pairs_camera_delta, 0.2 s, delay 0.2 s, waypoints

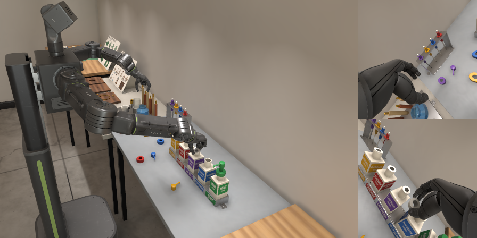R 74 133 1173, 7 82 57, 66 -46 59, 25, tips 12 21 105, 20 58 106, 5 59 106, -8 34 53, -18 33 48. L -218 -175 1637, -3 89 45, -97 8 -22, 45, tips 12 -11 104, 20 -68 105, 5 -68 106, -8 -34 55, -18 -33 50. Base. Camera 829, 4 -89 -45

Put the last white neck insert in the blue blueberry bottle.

R: position x=+51 y=+19 z=-20 rotation rx=+0.7 ry=+1.2 rz=-0.2 grip=-16 thumb thumb_x=+0 thumb_y=+3 thumb_z=+0 index index_x=+0 index_y=-1 index_z=+0 middle middle_x=+0 middle_y=-1 middle_z=+0 ring ring_x=+0 ring_y=+0 ring_z=+0 little little_x=+0 little_y=+0 little_z=+0 | L: position x=+0 y=+0 z=+0 grip=+1 thumb thumb_x=+0 thumb_y=+0 thumb_z=+0 index index_x=+0 index_y=+1 index_z=+0 middle middle_x=+0 middle_y=+0 middle_z=+0 ring ring_x=+0 ring_y=+0 ring_z=+0 little little_x=+0 little_y=+0 little_z=+0 | base forward=+0 left=+0 turn_left=+0.1
